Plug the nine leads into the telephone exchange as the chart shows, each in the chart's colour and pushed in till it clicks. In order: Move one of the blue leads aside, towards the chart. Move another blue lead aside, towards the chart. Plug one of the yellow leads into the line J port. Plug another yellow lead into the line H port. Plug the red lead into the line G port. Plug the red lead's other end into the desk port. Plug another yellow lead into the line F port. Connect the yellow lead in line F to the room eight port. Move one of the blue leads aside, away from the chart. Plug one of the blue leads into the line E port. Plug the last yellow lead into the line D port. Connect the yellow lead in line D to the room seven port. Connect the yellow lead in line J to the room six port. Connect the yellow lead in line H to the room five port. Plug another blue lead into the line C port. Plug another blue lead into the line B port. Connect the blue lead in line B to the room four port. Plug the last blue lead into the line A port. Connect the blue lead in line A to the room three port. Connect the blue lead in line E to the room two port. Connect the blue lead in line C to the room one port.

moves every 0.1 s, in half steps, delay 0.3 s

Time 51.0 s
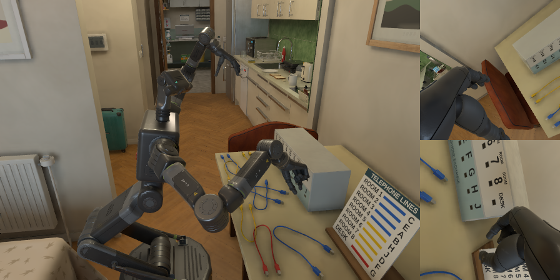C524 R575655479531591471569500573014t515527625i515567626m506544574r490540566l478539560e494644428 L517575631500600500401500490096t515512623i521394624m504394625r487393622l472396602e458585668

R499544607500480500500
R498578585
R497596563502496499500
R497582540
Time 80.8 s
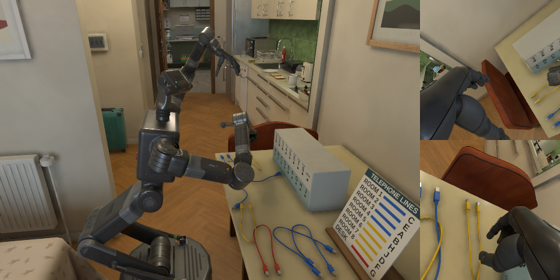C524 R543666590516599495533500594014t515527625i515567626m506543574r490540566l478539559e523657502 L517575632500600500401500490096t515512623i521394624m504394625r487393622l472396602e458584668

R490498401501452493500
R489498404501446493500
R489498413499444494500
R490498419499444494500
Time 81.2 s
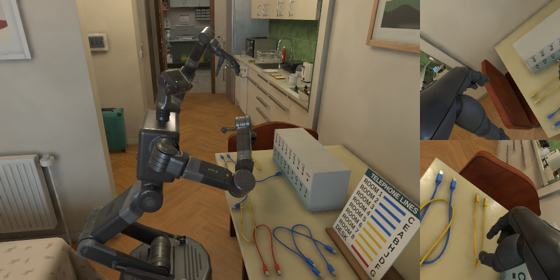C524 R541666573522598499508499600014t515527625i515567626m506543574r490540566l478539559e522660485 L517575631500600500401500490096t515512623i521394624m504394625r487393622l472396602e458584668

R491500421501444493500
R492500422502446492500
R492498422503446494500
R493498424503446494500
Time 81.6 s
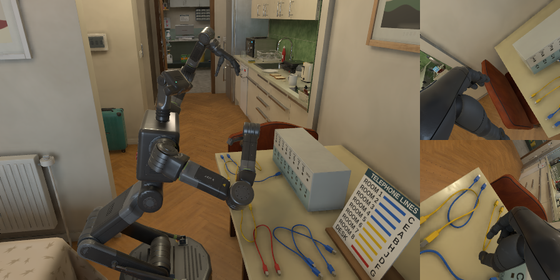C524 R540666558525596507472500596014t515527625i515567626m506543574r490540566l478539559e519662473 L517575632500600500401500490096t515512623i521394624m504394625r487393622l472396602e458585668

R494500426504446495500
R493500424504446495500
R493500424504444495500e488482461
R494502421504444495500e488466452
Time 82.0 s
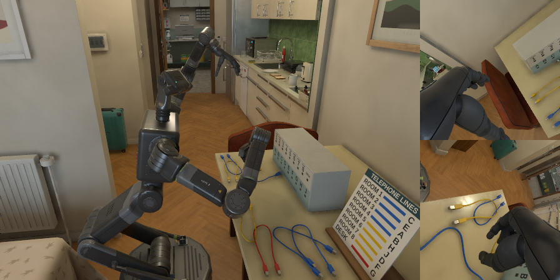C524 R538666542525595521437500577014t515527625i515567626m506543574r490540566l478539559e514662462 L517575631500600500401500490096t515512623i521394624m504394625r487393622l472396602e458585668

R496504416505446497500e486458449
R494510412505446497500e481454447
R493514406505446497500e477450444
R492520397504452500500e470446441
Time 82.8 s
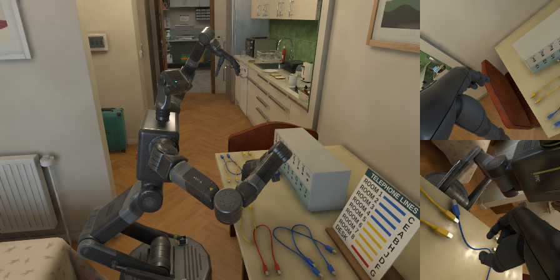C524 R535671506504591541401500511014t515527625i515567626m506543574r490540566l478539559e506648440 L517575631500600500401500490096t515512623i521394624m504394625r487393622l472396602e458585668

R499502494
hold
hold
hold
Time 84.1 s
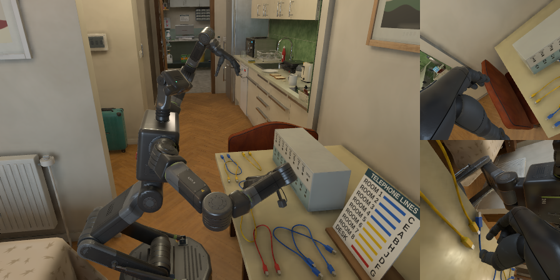C524 R534681495500578563400500501010t515529625i515564626m506543574r490540566l478539559e494648429 L517575631500600500401500490096t515512623i521394624m504394625r487393622l472396602e458584668

R500524500509498500500
R498514501
hold
hold
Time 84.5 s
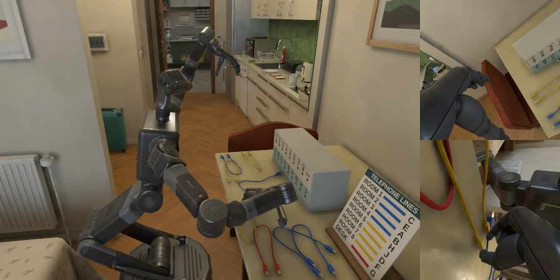C524 R534689495499567574400500499010t515529625i515564626m506543574r490540566l478539559e492651429 L517575631500600500401500490096t515512623i521394624m504394625r487393622l472396602e458584668

hold
Rt500504500i501495500
Rt500506500i501493500
Rt500506500i501493500
Rt500506499i501493499
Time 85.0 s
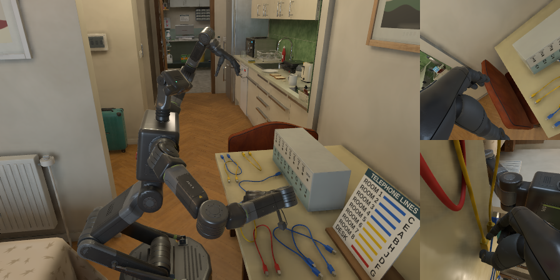C524 R534691495499566575400500498010t515529625i515564626m506543574r490540566l478539559e492652429 L517575631500600500401500490096t515512623i521394624m504394625r487393622l472396602e458584668

Rt501505498i501494498
Rt502515495i503484494m500500498r500500498l501501499
Rt503524490i504476489m500500497r500500497l501500497
Rt503528488i504473487m500500497l501500497
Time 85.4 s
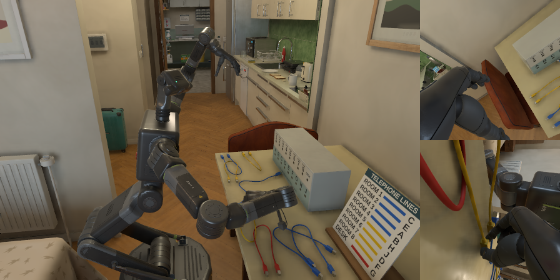C524 R534691495499566575400500498002t515534625i516558626m506543574r490540566l478539559e492652429 L517575631500600500401500490096t515512623i521394624m504394625r487393622l472396602e458584668

Ri504473487m500500497r500500497l501500497
Rt504526489m500500497r500500497
Rm500500497l500500498
Rm500500497r500500497l500500498
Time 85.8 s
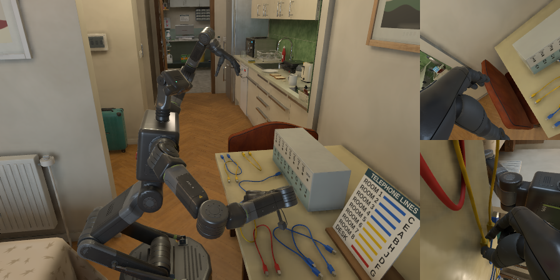C524 R534691495499566575400500498000t515536624i517557626m506543571r490540563l479539557e492652429 L517575631500600500401500490096t515512623i521394624m504394625r487393622l472396602e458584668

hold
Rm500500497r500501497l500501498
hold
R501482493t506528488i505472486m500500497
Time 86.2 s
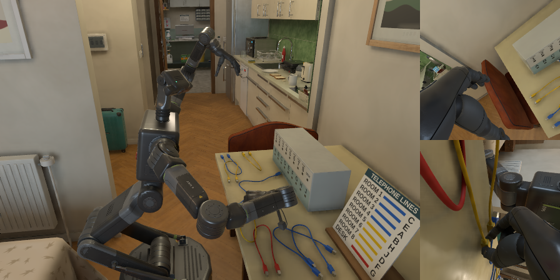C524 R534691495499566575400500498000t514536624i516557626m506543567r490540559l479539553e492652429 L517575631500600500401500490096t515512623i521394624m504394625r487393622l472396602e458584668

R504454482t506529487i505471485m500501498r500501499l500501499e501478493
R508420468502504499500m500501498e497464486
R512390455502512499500i505471485m500501499r500501499l500501499e490458481
R519376442500520500500r500501499e484454479
R521380434500530500500t506528487
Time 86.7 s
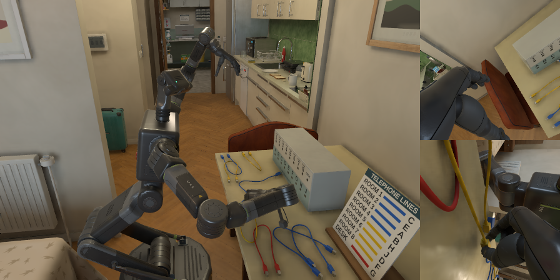C524 R535686493499566575400500498000t514536624i517557626m506544564r490541557l478541552e492650428 L517575631500600500401500490096t515512623i521394624m504394625r487393622l472396602e458585668

R529386423503540501500
R534396416508544498500
R537402412513546495500
R537406412520550491500
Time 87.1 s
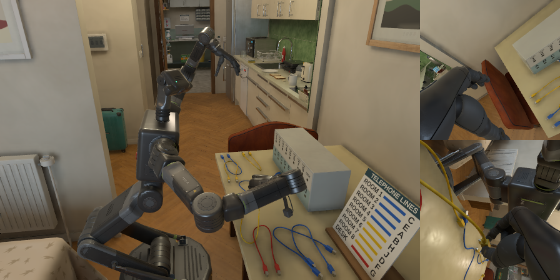C524 R539662482510566575401501513000t514537624i517557626m506545563r490542556l478542551e488641424 L517575631500600500401500490096t515512623i521394624m504394625r487393622l472396602e458584668

R535398418525552487500
R531388431525552482500e463472481
R525380450524552478500e453472480
R517372468524552473500
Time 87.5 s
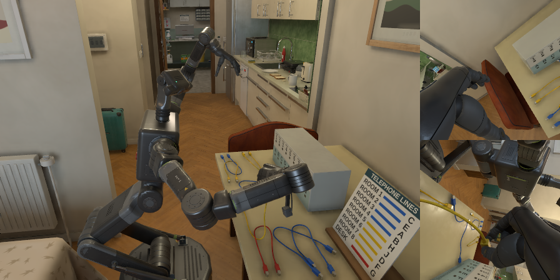C524 R548641463538558572411500546000t514537624i517557626m506545563r490542556l478542551e483635420 L517575631500600500401500490096t515512623i521394624m504394625r487393622l472396602e458585668

R514366479524550469500
R512364484523548467500t507528487r499501499
R513366486519544467500
R513370486513538470500
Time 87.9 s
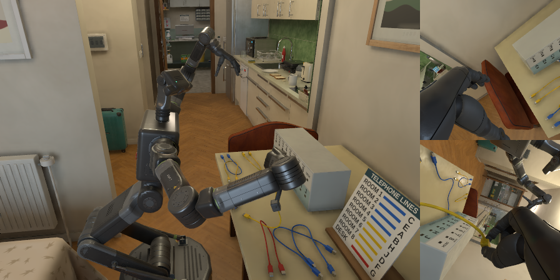C524 R556615450571537560435501576000t514537624i517557626m506545563r490542556l478542551e474629416 L517575631500600500401500490096t515512623i521394624m504394625r487393622l472396602e458584668

R510390490510530476500
R508418493504520486500
R505452497500510496500
hold
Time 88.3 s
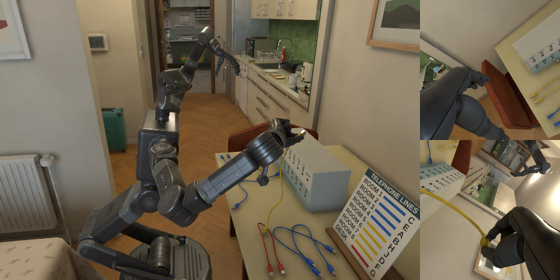C524 R560586445592511536463500593000t515537624i517557626m506545563r490543556l478542551e469627414 L517575631500600500401500490096t515512623i521394624m504394625r487393622l472396602e458584668

R499496503502502499500
hold
R496498502
hold
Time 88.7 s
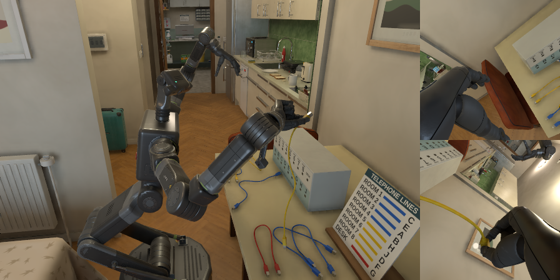C524 R561574444596505527473501596000t516536624i517557626m506545563r490543556l478542551e474625416 L517575631500600500401500490096t515512623i521394624m504394625r487393622l472396602e458584668

hold
hold
R498498505
hold
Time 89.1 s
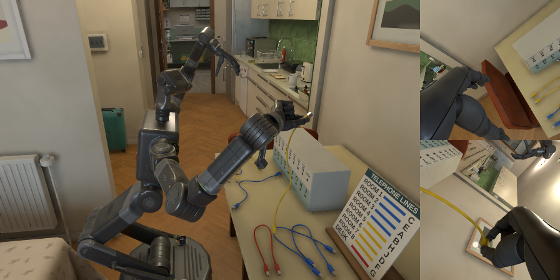C524 R561574444596504527473500596000t516536624i516557626m506545563r490543556l478542551e473625416 L517575631500600500401500490096t515512623i521394624m504394625r487393622l472396602e458584668

hold
hold
hold
hold
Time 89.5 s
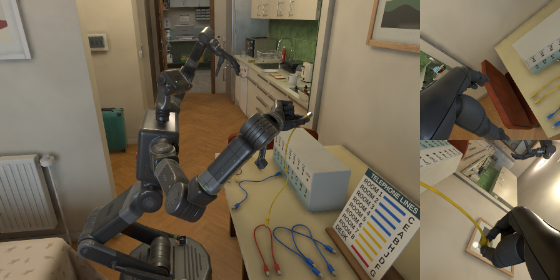C524 R561574444596505527473500596000t516536624i516557626m506545563r490543556l478542551e473625416 L517575631500600500401500490096t515512623i521394624m504394625r487393622l472396602e458584668

hold
hold
hold
hold
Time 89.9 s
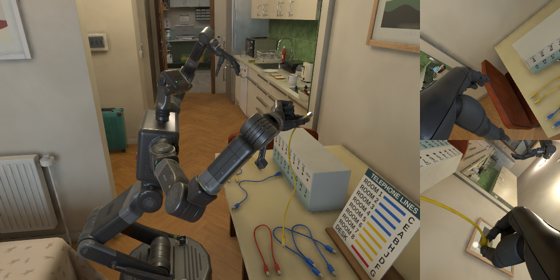C524 R561574444596505527473500596000t516536624i516557626m506545563r490543556l478542551e473625416 L517575631500600500401500490096t515512623i521394624m504394625r487393622l472396602e458584668

Rt504528488
hold
hold
hold
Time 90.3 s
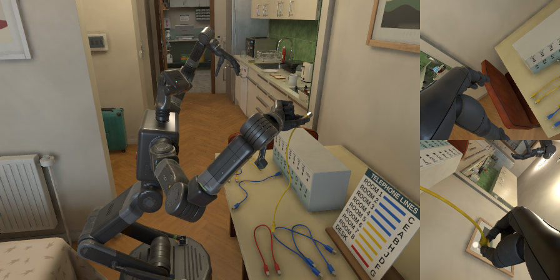C524 R561574444596505527473500596000t516536624i516557626m506545563r490543556l478542551e473625416 L517575631500600500401500490096t515512623i521394624m504394625r487393622l472396602e458584668

hold
hold
hold
hold
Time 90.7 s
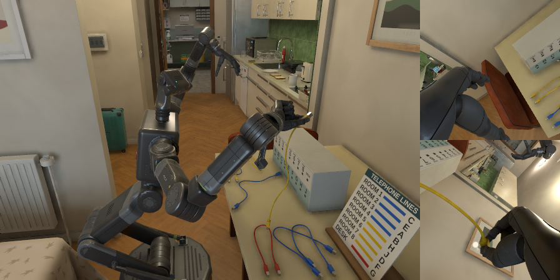C524 R561574444596505527473500596000t516536624i516557626m506545563r490543556l478542551e473625416 L517575631500600500401500490096t515512623i521394624m504394625r487393622l472396602e458584668

hold
hold
hold
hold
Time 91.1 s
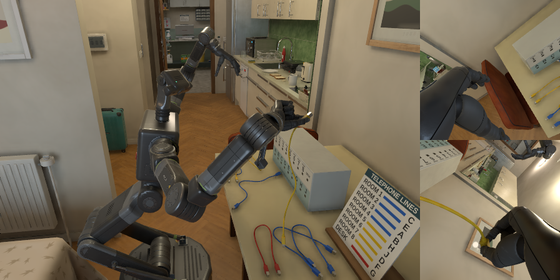C524 R561574444596505527473500596000t516536624i516557626m506545563r490543556l478542551e473625416 L517575631500600500401500490096t515512623i521394624m504394625r487393622l472396602e458584668

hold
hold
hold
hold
